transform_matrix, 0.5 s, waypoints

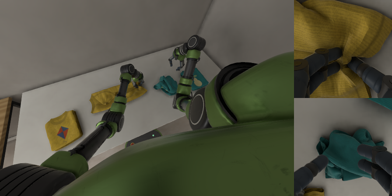R 514 -443 172, 0 1 -100, -86 -51 0, 40, tips 0 -29 145, 12 28 147, -12 28 147. L 558 -139 21, 0 6 -100, 1 -100 -6, 7, tips 0 14 146, 12 -10 147, -12 -11 147. Base. Camera 90 -26 764, 39 -17 -90, -39 -92 0
right matrix: 0.510 -0.860 -0.001 0.514 -0.860 -0.510 0.005 -0.443 -0.005 -0.002 -1.000 0.172; gripper: 0.040; thumb: 0.000 -0.029 0.145; index: 0.012 0.028 0.147; middle: -0.012 0.028 0.147
left matrix: 1.000 0.014 -0.001 0.558 0.014 -0.998 0.062 -0.139 0.000 -0.062 -0.998 0.021; gripper: 0.007; thumb: 0.000 0.014 0.146; index: 0.012 -0.010 0.147; middle: -0.012 -0.011 0.147
base: 0.000 0.000 0.000

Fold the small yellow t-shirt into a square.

right matrix: 0.510 -0.860 -0.001 0.514 -0.860 -0.510 0.006 -0.443 -0.005 -0.002 -1.000 0.172
left matrix: 1.000 0.015 -0.004 0.558 0.015 -0.998 0.065 -0.134 -0.003 -0.065 -0.998 0.019; gripper: 0.000; thumb: 0.000 0.009 0.144; index: 0.012 -0.001 0.147; middle: -0.012 -0.001 0.146
